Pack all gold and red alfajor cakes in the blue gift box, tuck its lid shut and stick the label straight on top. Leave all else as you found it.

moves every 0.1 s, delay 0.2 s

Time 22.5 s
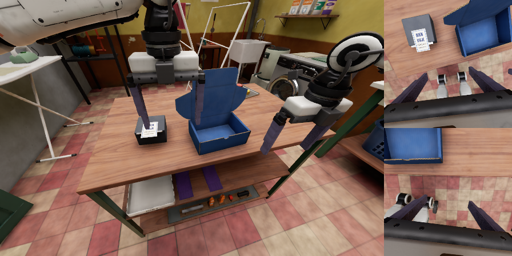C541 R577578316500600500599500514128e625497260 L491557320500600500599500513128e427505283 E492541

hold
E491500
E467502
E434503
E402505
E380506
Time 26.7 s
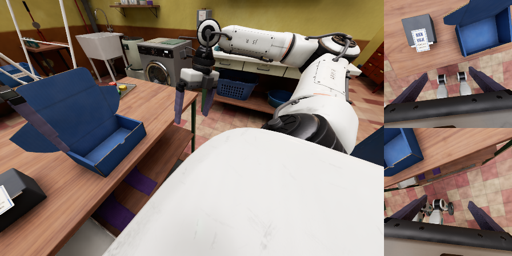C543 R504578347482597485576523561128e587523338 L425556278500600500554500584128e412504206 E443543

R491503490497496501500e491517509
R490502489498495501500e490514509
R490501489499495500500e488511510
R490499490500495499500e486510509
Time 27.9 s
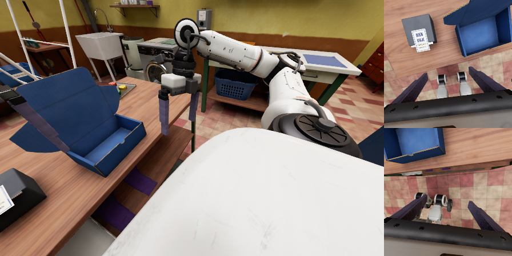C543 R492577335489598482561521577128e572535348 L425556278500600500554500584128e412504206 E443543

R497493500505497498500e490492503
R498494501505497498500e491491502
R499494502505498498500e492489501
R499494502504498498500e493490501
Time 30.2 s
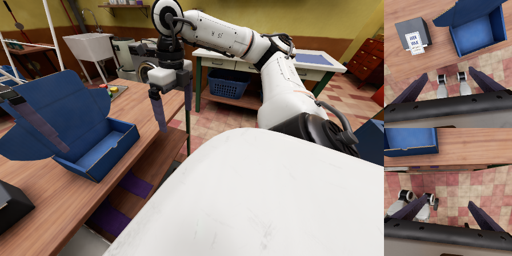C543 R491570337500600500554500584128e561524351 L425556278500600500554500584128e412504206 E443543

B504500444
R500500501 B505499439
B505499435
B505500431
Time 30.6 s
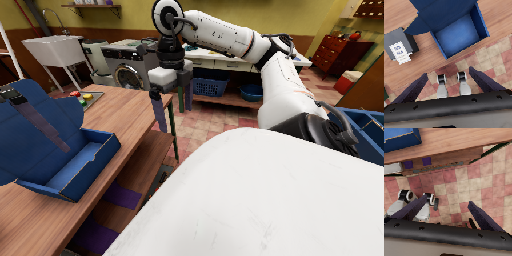C543 R491570337500600500554500584128e562525351 L426556278500600500554500584128e413503206 E443543

B506500427
B506500424
L500500501 B506499421
R501500500 B506499420
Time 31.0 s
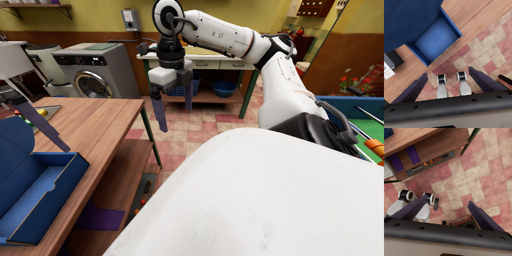C543 R491570337500600500554500584128e562525351 L426556278500600500554500584128e413504206 E443543

B506500420
B506500420
B507500420
B507499421
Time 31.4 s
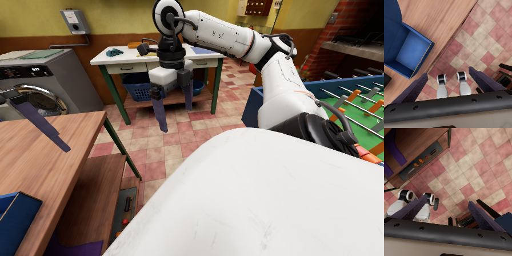C543 R491570337500600500554500584128e562525351 L426556278500600500554500584128e413503206 E443543

B506499424
B505500427
B505500430
B505500434
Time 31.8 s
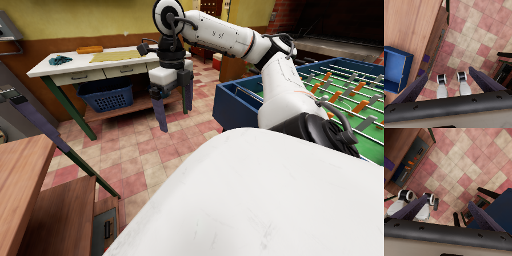C543 R491570337500600500554500584128e562525351 L426556278500600500554500584128e413503206 E443543

B505500439
B504500445
B504499451
B504499457
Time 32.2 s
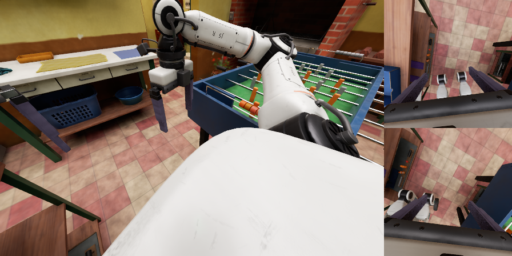C543 R491570337500600500554500584128e562525351 L426556278500600500554500584128e413503206 E443543

R499500500 B503500464
L499500499 B502500471
B501500478
B501500486
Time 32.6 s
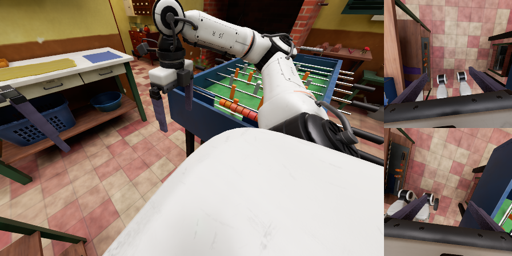C543 R491570337500600500554500584128e562525351 L426556278500600500554500584128e413503206 E443543

R499501500 L500500499 B501500493
B504500498
B511500500
B520500501
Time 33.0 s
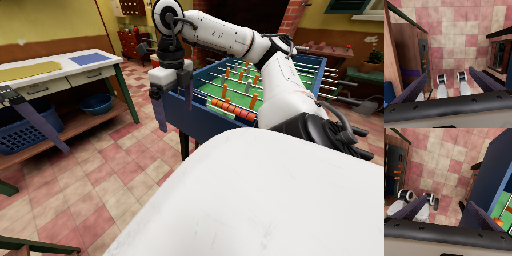C543 R491570337500600500554500584128e561525351 L426556278500600500554500584128e412503206 E443543

R499500500500500500500 B530500501
L499501501 B539500500
B547500500
B553500500
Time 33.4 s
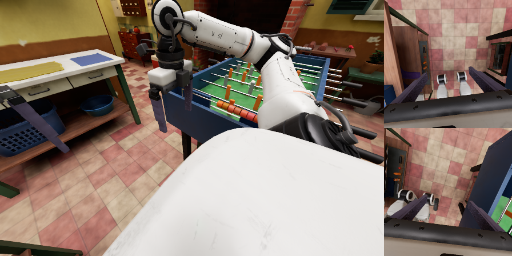C543 R491570337500600500554500584128e561525351 L425555278500600500554500584128e412503206 E443543

B559500500
B563500500
B565500500
B566500500
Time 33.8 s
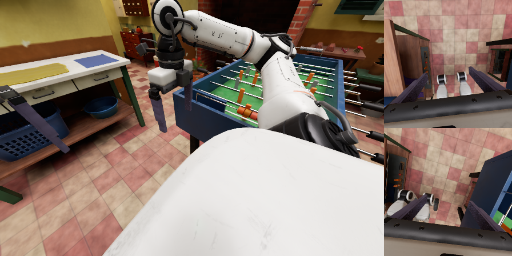C543 R491570337500600500554500584128e561525351 L425556278500600500554500584128e412504206 E443543

B566500500
B564500500
B561500500
B557500500
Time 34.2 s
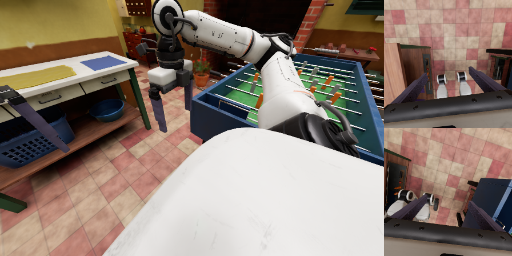C543 R491570337500600500554500584128e561524351 L426556278500600500554500584128e412504206 E443543

B551500500
B544500500
R501500500 B536500500
B527500500
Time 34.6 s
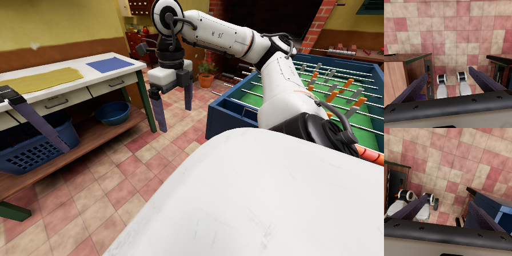C543 R491570337500600500554500584128e562524351 L426556278500600500554500584128e413503205 E443543

B517500500
B508500501
B502500502
B499500505
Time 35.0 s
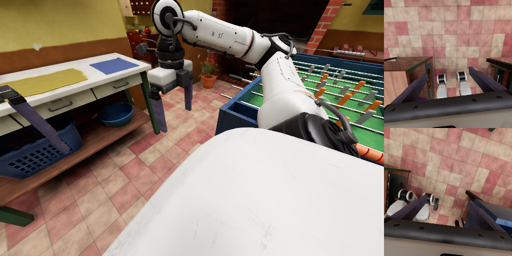C543 R491570337500600500554500584128e562524351 L426556278500600500554500584128e413503205 E443543

B499500510
B500500516
B501500521
R499500500 L499500499 B501500526
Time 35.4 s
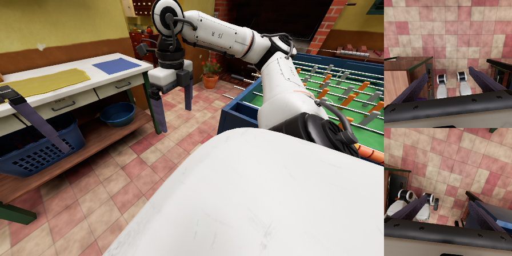C543 R491570337500600500554500584128e561525351 L426556278500600500554500584128e412504206 E443543

B501500530
B500500535
B500500540
B500500544
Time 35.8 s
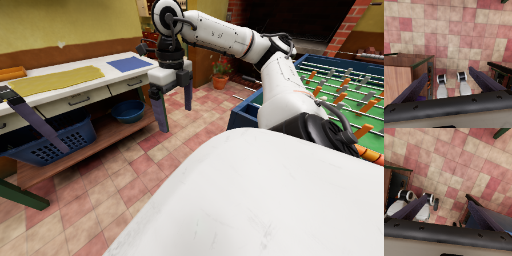C543 R491570337500600500554500584128e561524351 L425556278500600500554500584128e412504205 E443543

B500500548
B500500552
B500500556
R499500499 B500500559
